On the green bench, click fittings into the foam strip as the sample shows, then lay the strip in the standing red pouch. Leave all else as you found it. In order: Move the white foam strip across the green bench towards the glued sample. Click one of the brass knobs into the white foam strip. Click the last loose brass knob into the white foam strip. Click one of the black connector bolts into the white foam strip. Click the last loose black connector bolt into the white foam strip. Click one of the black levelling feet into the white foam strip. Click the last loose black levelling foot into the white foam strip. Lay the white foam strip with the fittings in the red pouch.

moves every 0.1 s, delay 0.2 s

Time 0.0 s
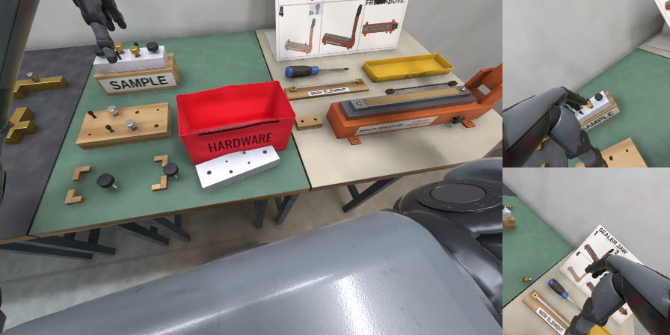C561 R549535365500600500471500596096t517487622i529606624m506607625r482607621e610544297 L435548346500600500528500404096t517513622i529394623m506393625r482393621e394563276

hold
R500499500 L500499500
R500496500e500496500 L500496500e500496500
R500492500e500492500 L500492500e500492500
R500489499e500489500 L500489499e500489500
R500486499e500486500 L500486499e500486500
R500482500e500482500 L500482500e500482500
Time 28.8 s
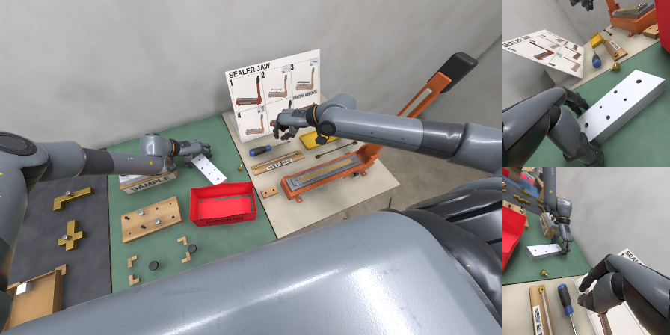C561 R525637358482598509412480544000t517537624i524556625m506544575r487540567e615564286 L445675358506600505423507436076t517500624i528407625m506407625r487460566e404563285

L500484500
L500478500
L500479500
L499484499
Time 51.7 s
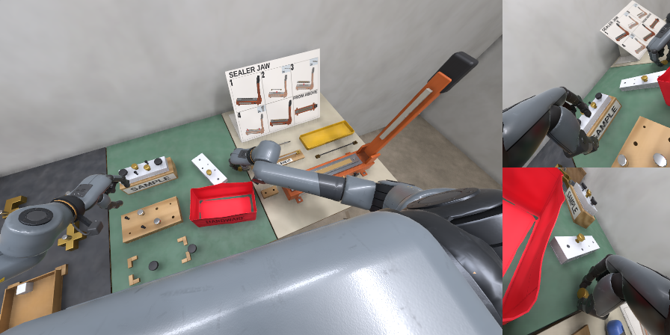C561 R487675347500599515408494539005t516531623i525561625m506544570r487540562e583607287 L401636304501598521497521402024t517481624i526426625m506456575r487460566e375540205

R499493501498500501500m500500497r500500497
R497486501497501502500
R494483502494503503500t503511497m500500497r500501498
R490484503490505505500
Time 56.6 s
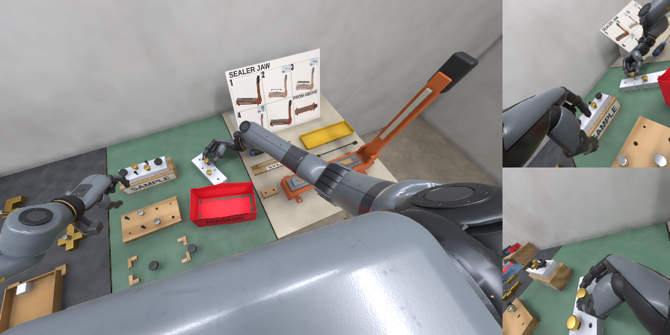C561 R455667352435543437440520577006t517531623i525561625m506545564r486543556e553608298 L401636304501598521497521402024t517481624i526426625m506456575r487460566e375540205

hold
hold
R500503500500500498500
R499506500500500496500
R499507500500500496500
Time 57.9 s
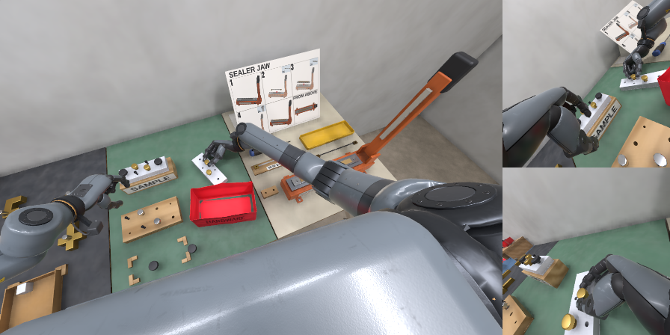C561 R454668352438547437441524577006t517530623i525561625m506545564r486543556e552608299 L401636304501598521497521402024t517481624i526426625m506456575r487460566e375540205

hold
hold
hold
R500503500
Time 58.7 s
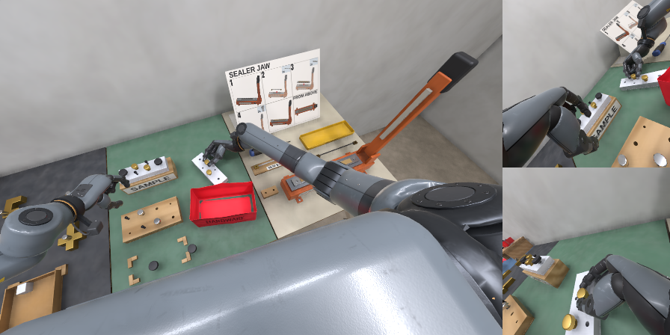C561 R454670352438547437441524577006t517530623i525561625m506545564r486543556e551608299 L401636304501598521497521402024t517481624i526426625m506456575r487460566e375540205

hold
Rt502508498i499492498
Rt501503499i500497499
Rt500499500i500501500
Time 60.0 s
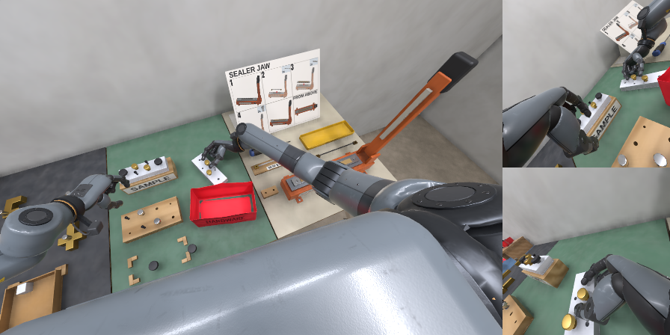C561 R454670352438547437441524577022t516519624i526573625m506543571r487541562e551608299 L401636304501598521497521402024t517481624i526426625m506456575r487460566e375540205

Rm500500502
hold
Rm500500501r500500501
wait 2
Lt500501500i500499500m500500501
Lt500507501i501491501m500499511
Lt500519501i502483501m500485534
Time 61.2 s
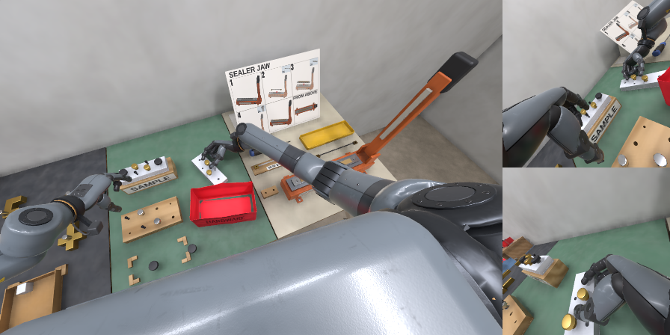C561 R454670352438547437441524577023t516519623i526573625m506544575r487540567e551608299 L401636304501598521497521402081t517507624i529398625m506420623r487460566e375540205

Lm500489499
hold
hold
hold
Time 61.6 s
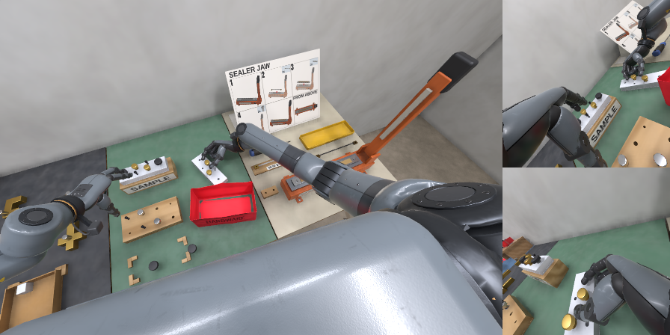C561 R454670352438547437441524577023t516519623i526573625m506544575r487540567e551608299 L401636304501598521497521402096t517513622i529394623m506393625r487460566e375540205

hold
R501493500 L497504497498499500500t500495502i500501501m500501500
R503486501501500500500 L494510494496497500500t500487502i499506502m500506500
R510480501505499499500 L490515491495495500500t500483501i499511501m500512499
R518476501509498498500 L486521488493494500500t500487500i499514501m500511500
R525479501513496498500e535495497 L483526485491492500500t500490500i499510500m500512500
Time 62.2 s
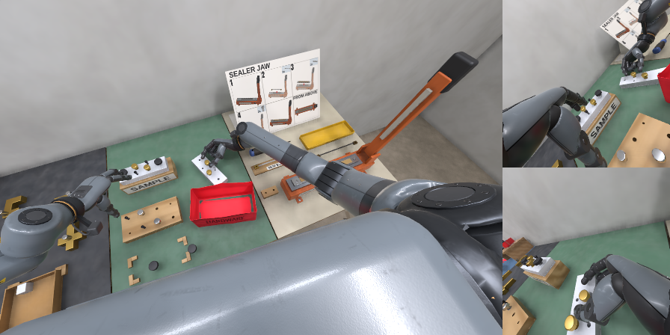C561 R455666352438548438441523577023t516519623i526573625m506544575r487540567e557608298 L399640302500599517500517401090t517504624i529398625m506397625r487460566e375541206

R530483502515495497500 L482530484490491499500t500489500i499510499m500512500
R532485503516496497500 L485530487492493500500t500486500i499510500m500512500
R532487502516496497500 L490527492495496500500t500486500i499510500m500512500
R532487502516495497500 L495520496497498500500i499512500m500512500
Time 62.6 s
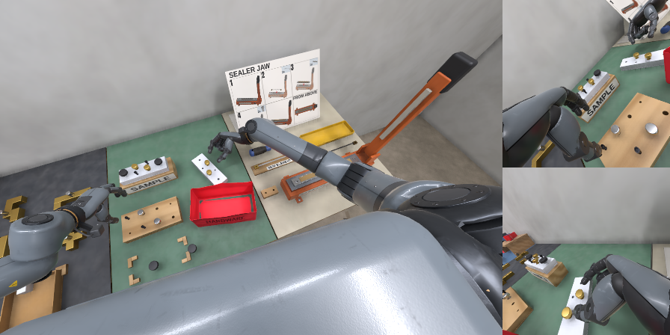C561 R469657353444565449437507577024t516519623i526573625m506544575r487540567e572606296 L391654295500600502513502401054t517486624i527416625m506415625r487460566e374547207

R532486502515495497500 L499512498t500499500i499512500m500511500
R533487502515496497500 L501506500t500499500i499506500m500505500
R533487502516496497500 L500503500t500498499
R532487501516495497500 Lt501486497i500506498m500506498r500500498
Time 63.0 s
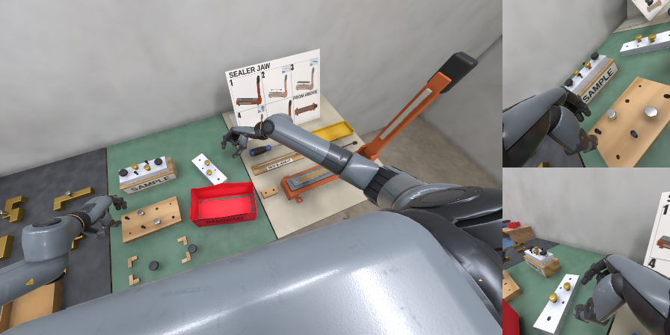C561 R484651355450578463432491573024t516519623i526573625m506544575r487540567e586602291 L390660294500600500515500401033t517479624i526429625m506429625r487460566e374552207

R532487501516495497500 Lt500501500i500502500m500501500r500500501
R532488501516496497500 Lt500493499i500505499m500505499r500500499
R531488502516496497500 Lt499505501i500498501m500499501r500500501
R532487502516495497500
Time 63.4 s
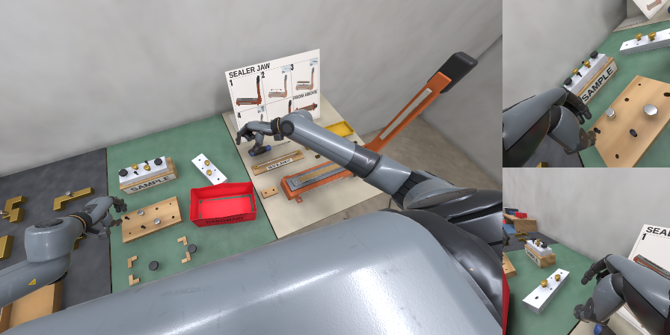C561 R497647356455587479428479566024t516519623i526573625m506544575r487540567e598597285 L390660294500600500515500401025t517473623i525432624m506431624r487460566e374552207

R532488501515495497500
R531488501515496497500 Li500499500m500499500
R530488501515496497500
R527490501513496497500
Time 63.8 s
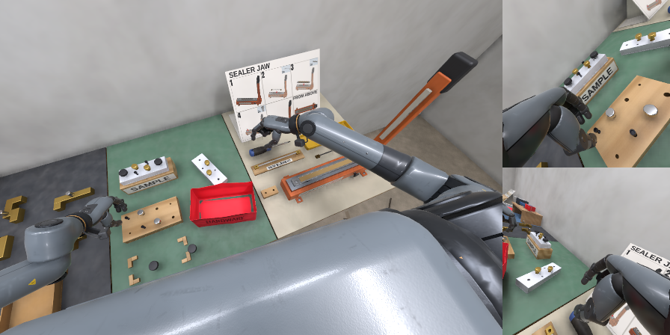C561 R511641357460592499423467554024t516519623i526573625m506544575r487540567e607589278 L390660294500600500515500401028t516475623i526431625m506431625r487460566e374552207

R522493501511497498500
R515495501508498499500
R510497501505499499500
R505498501
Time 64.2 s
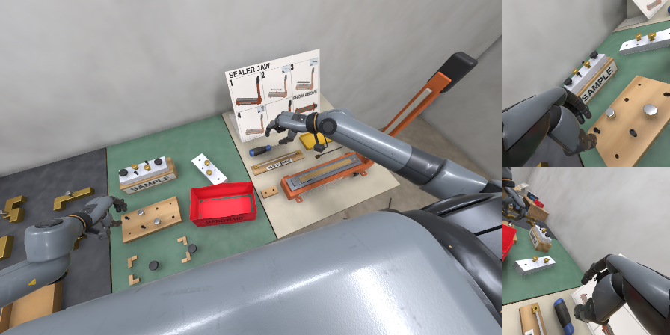C561 R522637359463592515419460543024t516519623i526573625m506544575r487540567e613584273 L390660294500600500515500401029t516476623i526430625m506431624r487460566e373552207

R502499500501500499500
R501500500
hold
hold
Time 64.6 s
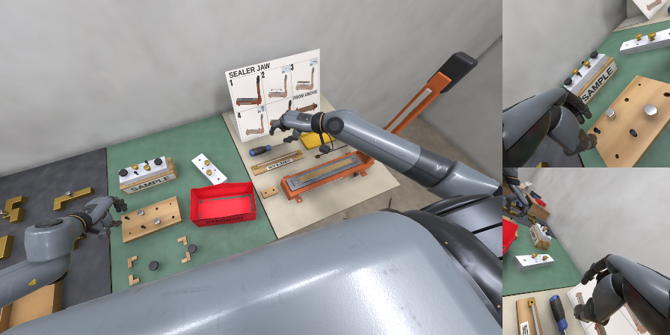C561 R524636359464592518418460541024t516519623i526573625m506544575r487540567e614583272 L390660294500600500515500401029t516476623i526430625m506431624r487460566e374552207

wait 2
L501505501t501499500i500501500
L501510501t501492499i500505499m500504499r500500499
L501513501t500498500i500503500m500502500r500500501
L501515501t500494499i500504499m500503499r500500499
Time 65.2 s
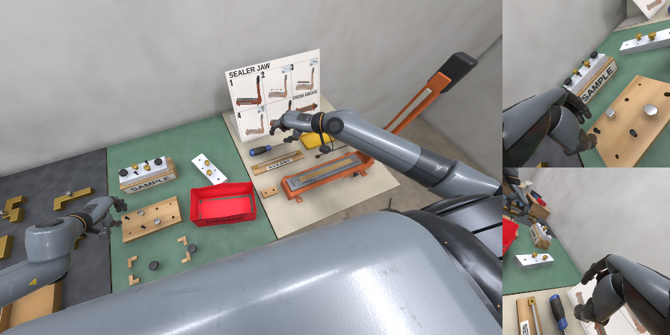C561 R524637359464592518418460541024t516519623i526573625m506544575r487540567e613583272 L390662295500600500515500401028t517475623i526431625m506431624r487460566e374554208

L500513500t501485496i499508498m500507498r500500497
L500510500t500499500i500501500m500501500r500499500
Lt500507502i500496501m500498501r500500502
Lr500500502
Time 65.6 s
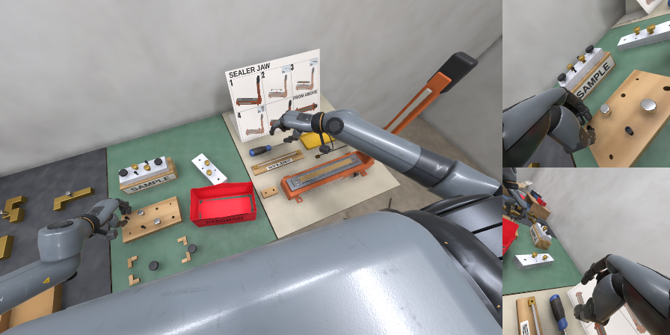C561 R524637359464592518418460541024t516519623i526573625m506544575r487540567e614583272 L390668295500600500515500401009t517463621i525439623m506437623r487460565e374560208

L500500500t500505501
hold
hold
Lt500495500i500503500m500503500
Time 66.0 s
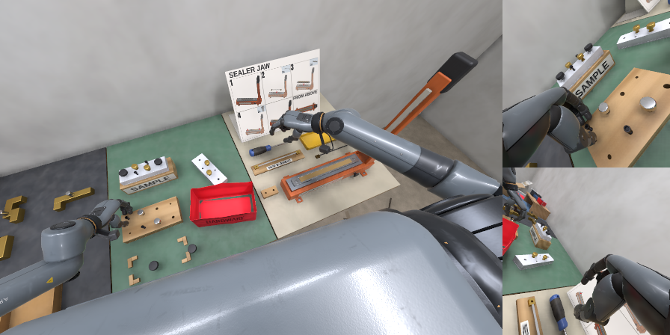C561 R524637359464592518418460541024t516519623i526573625m506544575r487540567e614583272 L390668295500600500515500401023t517473624i525433624m506434624r487460567e374560208

Lt500494500i500504500m500504500
Li500505500m500504500
Lt500495500i500505500m500504500
Lt500496500i500505500m500504500
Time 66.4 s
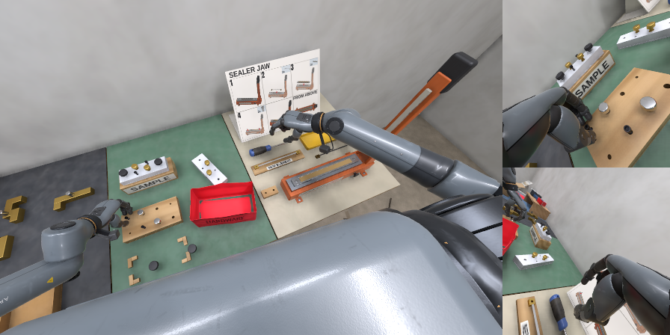C561 R524637359464592518418460541024t516519623i526573625m506544575r487540567e614583272 L390668295500600500515500401015t517468624i525436625m506437624r487460567e374560208

Lt500496500i500505500m500504500
Lt500496500i500505500m500504500
Lt500496500i500505500m500504500
Lt500499500i499505500m500505500
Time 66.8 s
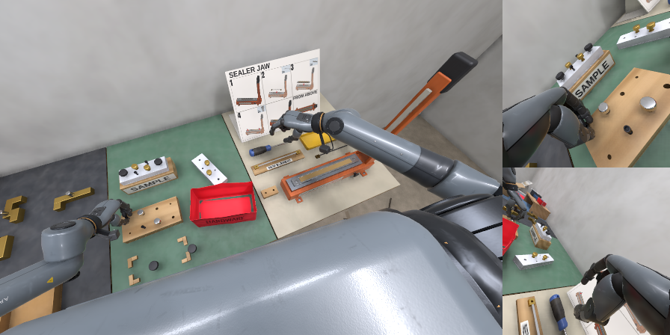C561 R524637359464592518418460541024t516519623i526573625m506544575r487540567e614583272 L390668295500600500515500401005t517464624i524442625m506442624r487460567e374560208

Lt500497498i500501499m500501499
Lt501492497i500502498m500501498r500500497
Li500501499
Lm500503499r500500497
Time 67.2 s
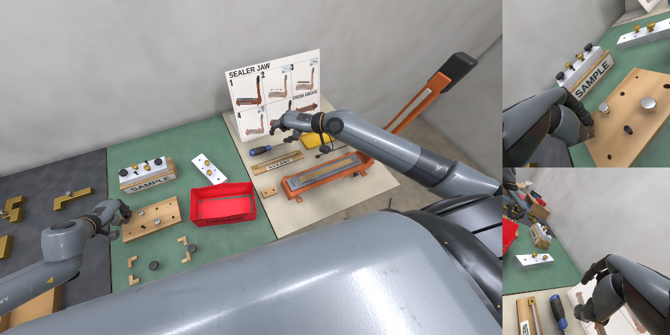C561 R524637359464592518418460541024t516519623i526573625m506544575r487540567e614583272 L390668295500600500515500401002t517463623i524446625m506444624r487460567e374560208

Lt500495499i500503499r500500497
Lr500500497
Lr500500497
hold
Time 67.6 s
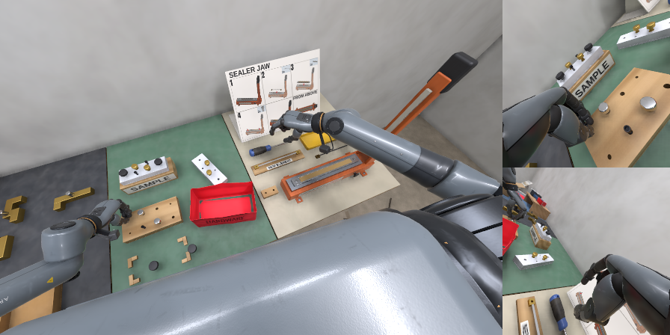C561 R524637359464592518418460541024t516519623i526573625m506544575r487540567e614583272 L390668295500600500515500401000t517461623i524445624m506443624r487460562e374560208

L500498500r500499498
L500491500
L500483500
L501477501
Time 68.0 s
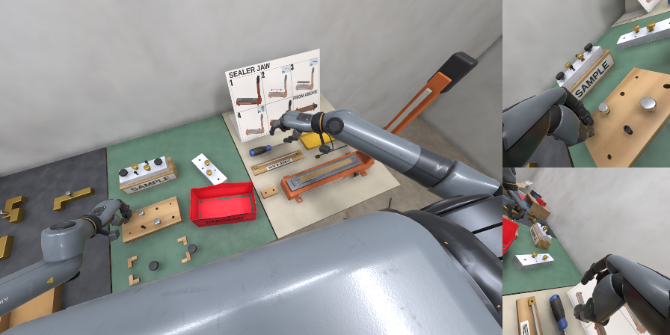C561 R524637359464592518418460541024t516519623i526573625m506544575r487540567e614583272 L390668295500600500515500401000t517461623i524446624m506443624r487459559e374559208

L506475506500497500500
L519480518501492500500
L531487527500487501500e498517519
L538494533500484501500e499532526
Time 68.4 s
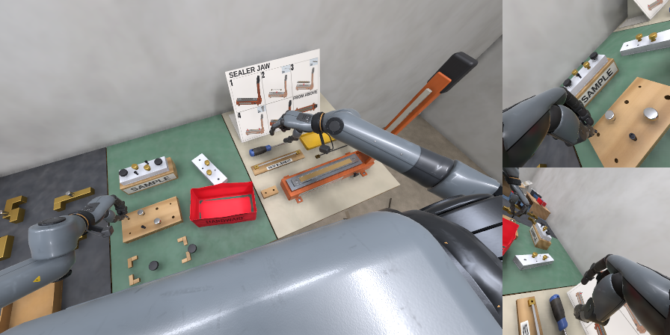C561 R524636359464592518418460541024t516519623i526573625m506544575r487540567e614583272 L392658297500600500518500402000t517461623i524446624m506443624r487459559e373553209

L541498536500483500500
L543499537500483500500
L543498536500483500500
L542498536500482501500e522547546
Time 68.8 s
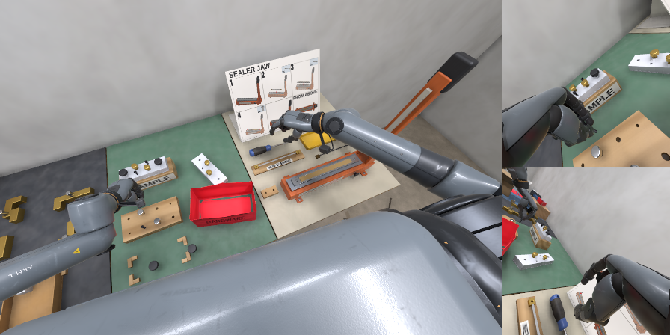C561 R524636359464592518418460541024t516519623i526573625m506544575r487540567e614583272 L409655311500600500541500409000t517461623i524446624m506443624r487459559e375571222

L543498537500482501500e529543550
L543498537500483500500e535538550
L543498537500483500500e540531550
L542498536500483501500e545525549
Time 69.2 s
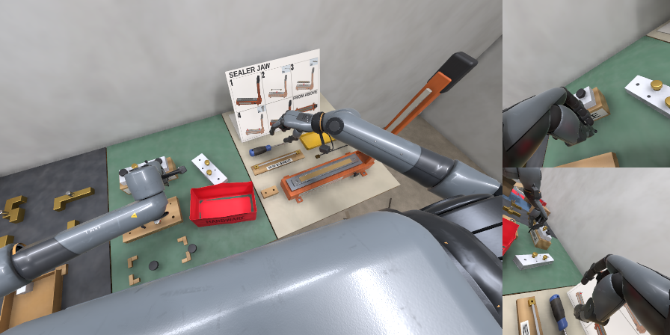C561 R524636359464592518418460541024t516519623i526573625m506544575r487540567e614583272 L430654329500600500566500425000t517461623i524446624m506443624r487459559e387590243

L540500534501484501500i500501500m500504498r500499499e547519544
L534505528501486500500e543512535
L526509520500490500500
L513512510500495500500
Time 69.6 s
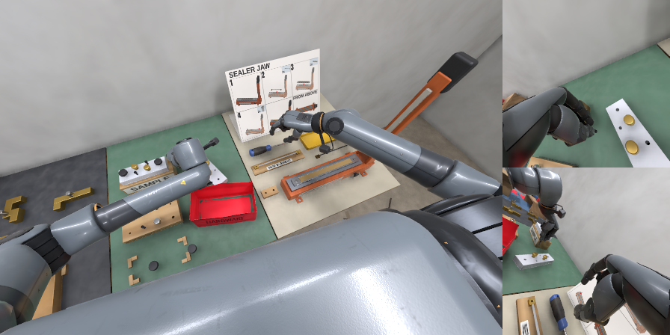C561 R524636359464592518418460541024t516519623i526573625m506544575r487540567e613583272 L446655343500600500581500442000t517461623i524446624m506443624r487458558e407598262

L503511503
L499507500501500500500
L499504499
hold
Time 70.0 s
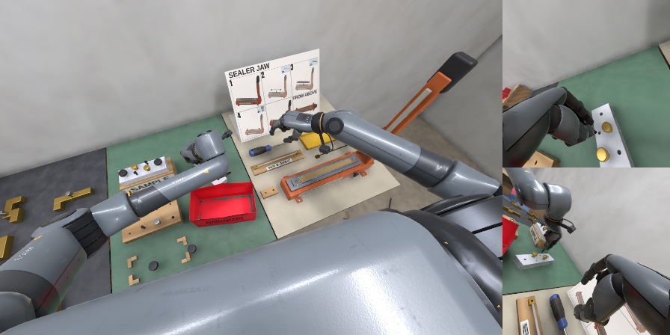C561 R524637359464592518418460541024t516519623i526573625m506544575r487540567e614583272 L451659347500600500585500448000t517461623i524446624m506443624r487458558e413600266

hold
hold
hold
hold
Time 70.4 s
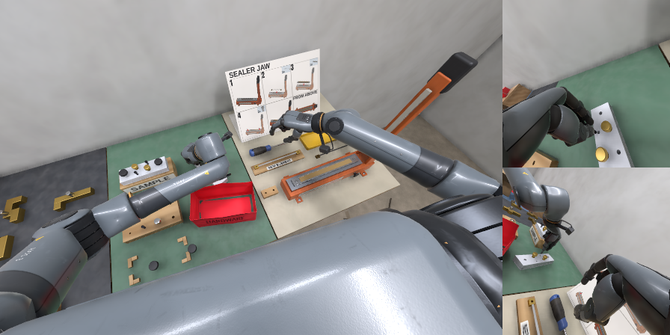C561 R524637359464592518418460541024t516519623i526573625m506544575r487540567e613583272 L451660347500600500585500448000t517461623i524446624m506443624r487458558e413600265

L499500500500500498500
L498500501501500496500
L496500501501500493500
L495500501501500491500
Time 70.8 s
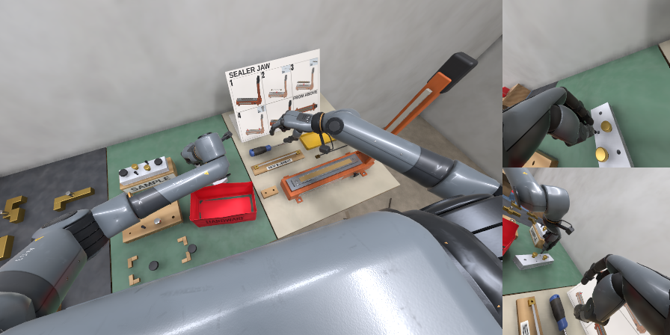C561 R524637359464592518418460541024t516519623i526573625m506544575r487540567e613583272 L450660347502600500585499448000t517461623i524446624m506443624r487458558e412600264

L495501500501500493500
L497500500501500495500
L498502501
L500504500
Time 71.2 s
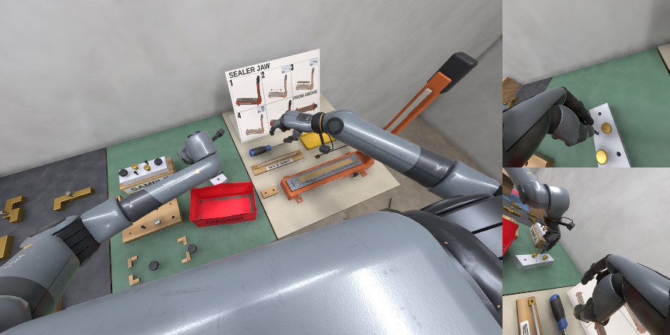C561 R524637359464592518418460541024t516519623i526573625m506544575r487540567e614583272 L449660347512599502584490447000t517461623i524446624m506443624r487458558e408600261

L501503500
L500501500
hold
hold
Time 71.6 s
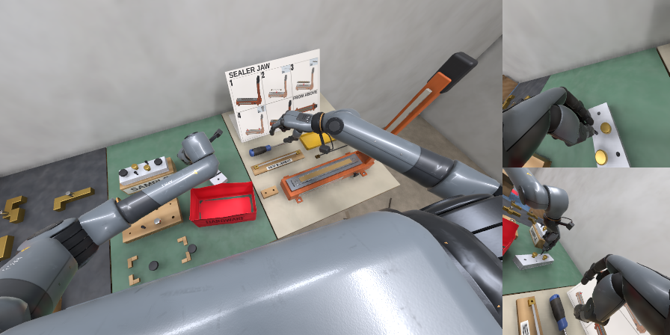C561 R524637359464592518418460541024t516519623i526573625m506544575r487540567e613583272 L449661347514599502584489448000t517461623i524446624m506443624r487458558e408601261

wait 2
L500501500
L500503500
L500505499
L499506499
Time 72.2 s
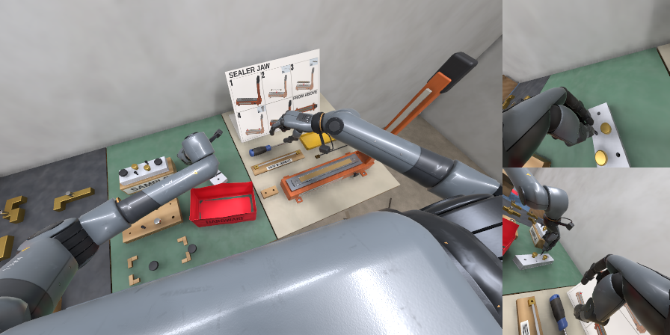C561 R524637359464592518418460541024t516519623i526573625m506544575r487540567e613583272 L449662348514599502584489448000t517461623i524446624m506443624r487458558e409601261

L499506500
L500504500
hold
hold
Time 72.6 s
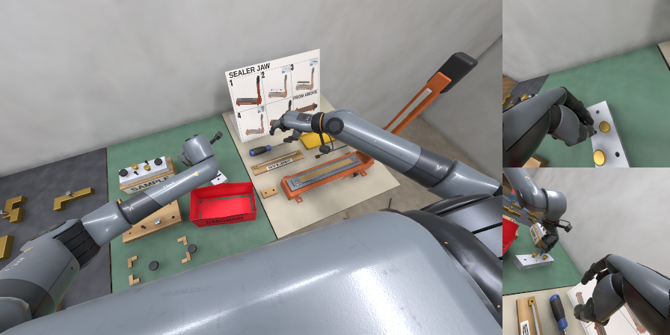C561 R524637359464592518418460541024t516519623i526573625m506544575r487540567e614583272 L449664347514599502584489448000t517461623i524446624m506443624r487458558e409602261

hold
L500504499502500501500
L501509498504500503500
L502512498504500502500e501502499
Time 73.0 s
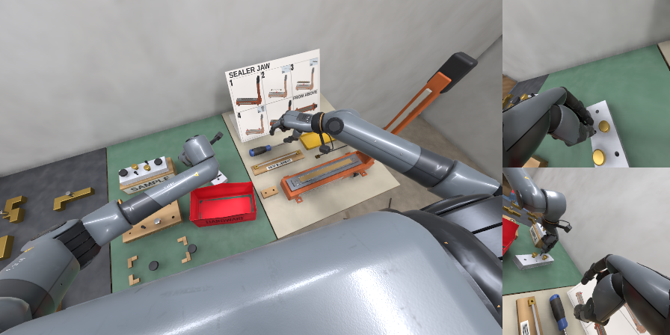C561 R524637359464592518418460541024t516519623i526573625m506544575r487540567e613583272 L449665347513599503584491447000t517461623i524446624m506443624r487458558e409602260

L501511499
L499508499t499495498m500504498
L499503499
L499496500t500495498i500502499m500501500
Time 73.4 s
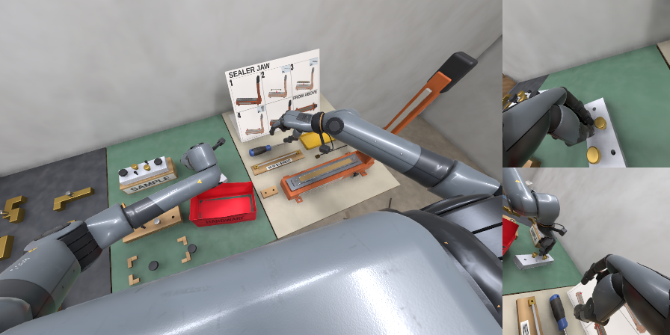C561 R524636359464592518418460541024t516519623i526573625m506544575r487540567e613583272 L449669347511599507585494447000t517460623i524446624m506445623r487458558e410602260

L499493500t501496499
L500494500
L500496500
hold
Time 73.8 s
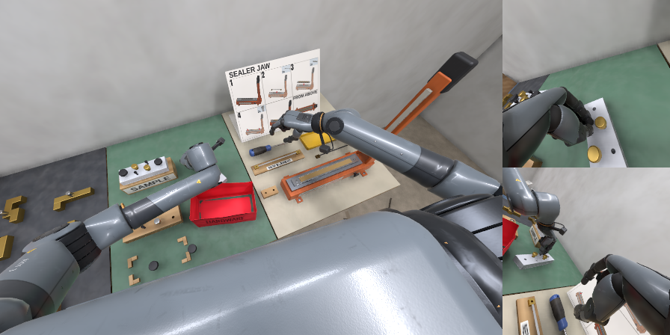C561 R524636359464592518418460541024t516519623i526573625m506544575r487540567e614583272 L449667347511599507585494447000t517458622i524446624m506445624r487458558e409602260

hold
hold
L500496500
L501492500
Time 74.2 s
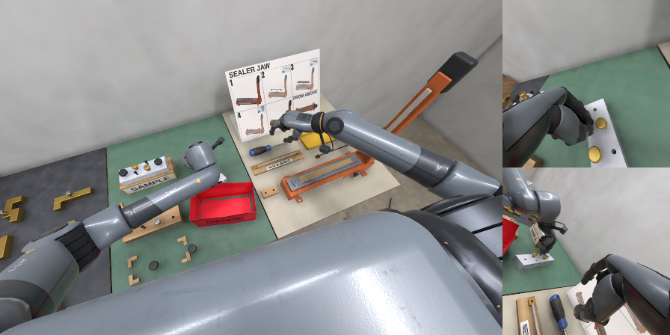C561 R524636359464592518418460541024t516519623i526573625m506544575r487540567e614583272 L449667347511599507585494447000t517458623i524446624m506445624r487458558e409602260

L500488500
L500487500
L500489500
L500492501
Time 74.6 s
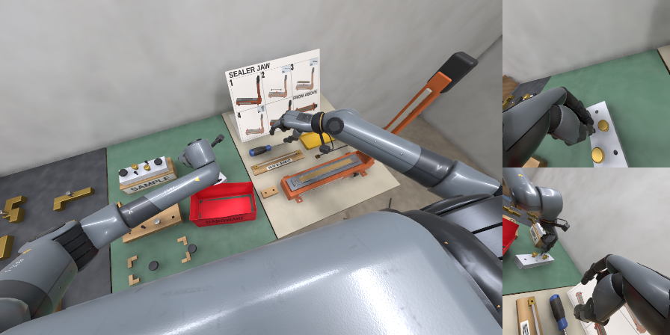C561 R524636359464592518418460541024t516519623i526573625m506544575r487540567e614583272 L449662347511599507585494447000t517458622i524447624m506445624r487458558e408601260

L500495500
hold
L500500500t500499500
L500500500r500500501
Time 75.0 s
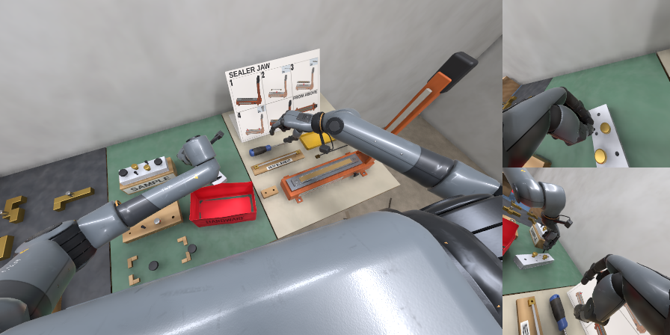C561 R524636359464592518418460541024t516519623i526573625m506544575r487540567e614583272 L449660347511599507585494447000t517458622i524447624m506445624r487458558e408601260

hold
Lm500501500r500501502
hold
hold
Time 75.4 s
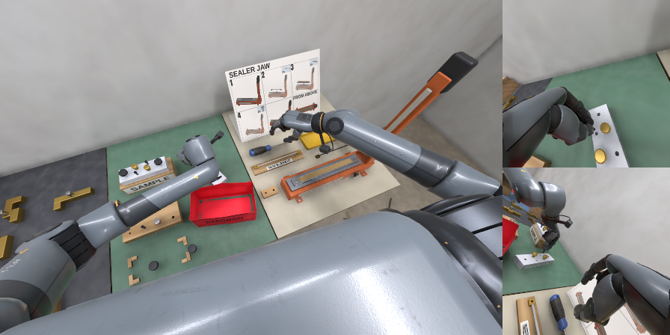C561 R524636359464592518418460541024t516519623i526573625m506544575r487540567e614583272 L449660347511599507585494447000t517458623i524447624m506445624r487458559e408601260

L499500500499500498500
L498500500498500496500i500501500
L498500500497500494500
L497500500496500492500
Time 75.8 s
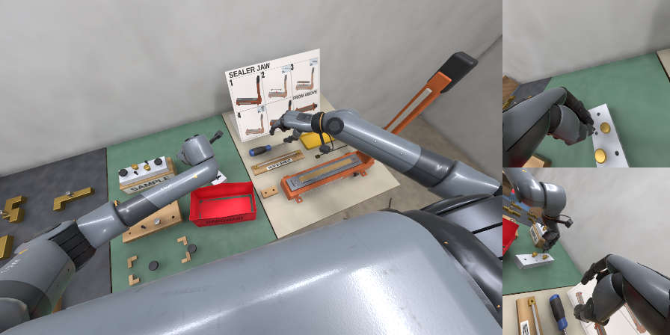C561 R524636359464592518418460541024t516519623i526573625m506544575r487540567e613583272 L449660347514599505584490447000t517458623i524447624m506445624r487459560e407601259

L497501499497500493500
L498501499498500495500
L499504499499500497500e498498500
L500506500
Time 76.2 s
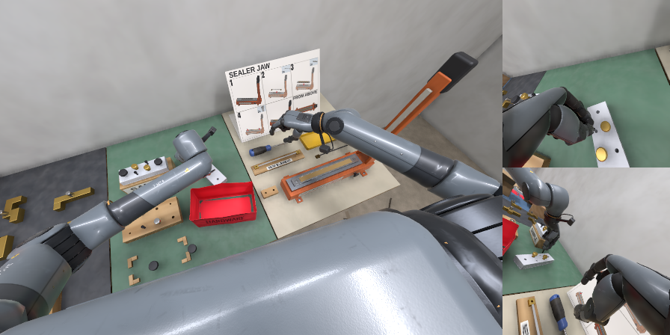C561 R524636359464592518418460541024t516519623i526573625m506544575r487540567e614583272 L448660347524597501583480448000t517458623i524447624m506445624r487459560e406601258

L500504500
L500502500
hold
hold
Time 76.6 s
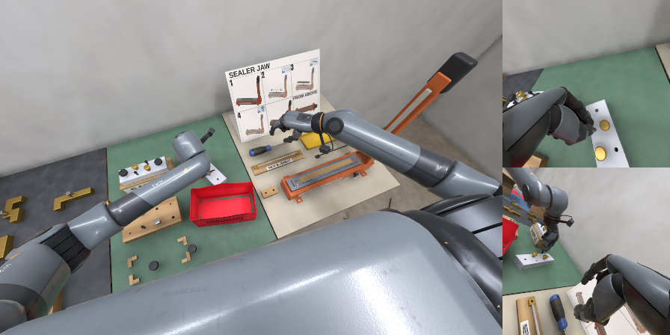C561 R524637359464592518418460541024t516519623i526573625m506544575r487540567e613583272 L448662347525597500583479448000t517458623i524447624m506445624r487459560e406601258

hold
L499499500
L498498499
L498500499
L499502500
L500502500
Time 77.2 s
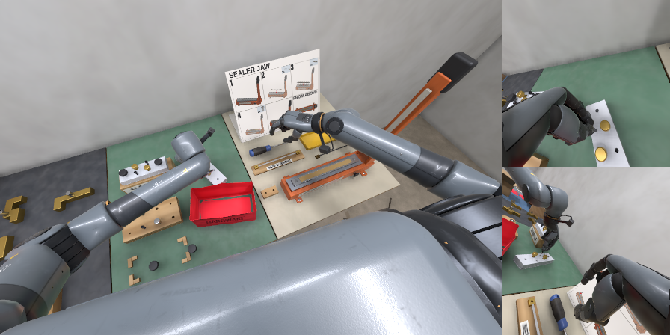C561 R524637359464592518418460541024t516519623i526573625m506544575r487540567e613583272 L448662346525597500583479448000t517458623i524447624m506445624r487459560e405601258

L500501500
hold
hold
hold
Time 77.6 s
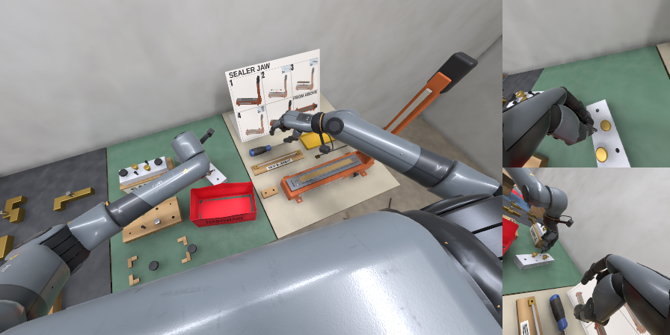C561 R524637359464592518418460541024t516519623i526573625m506544575r487540567e613583272 L448663346525597500583479448000t517458623i524447624m506445624r487459560e405601258

L500499500498500501500
L501498501496500501500
L501497503493500502500
L502497503492500503500
L501497503493500502500
